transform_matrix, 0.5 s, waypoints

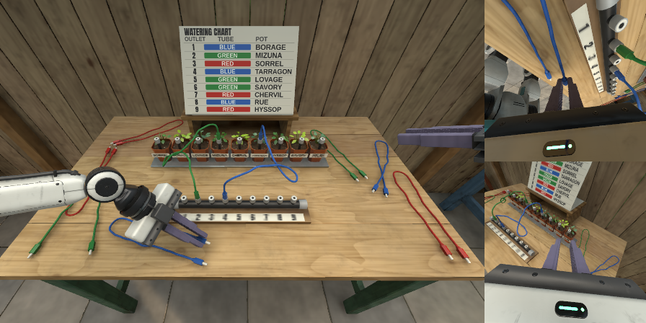R 514 -379 287, 70 45 -56, 54 -84 0, 24. L 376 112 60, -6 -59 -81, 92 -34 17, 13. Base. Head 0 45. Camera 151 0 574, 70 0 -71, 0 -100 0
right matrix: 0.468 0.541 0.699 0.514 0.304 -0.841 0.448 -0.379 0.830 0.003 -0.558 0.287; gripper: 0.024
left matrix: 0.375 0.925 -0.064 0.376 0.735 -0.339 -0.588 0.112 -0.565 0.174 -0.807 0.060; gripper: 0.013
base: 0.000 0.000 0.000
head: 0.001 0.792

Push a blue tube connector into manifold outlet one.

right matrix: 0.469 0.541 0.698 0.514 0.304 -0.841 0.448 -0.379 0.829 0.003 -0.559 0.287
left matrix: 0.723 0.626 0.292 0.416 0.689 -0.684 -0.239 0.125 0.050 0.374 -0.926 0.121; gripper: 0.000
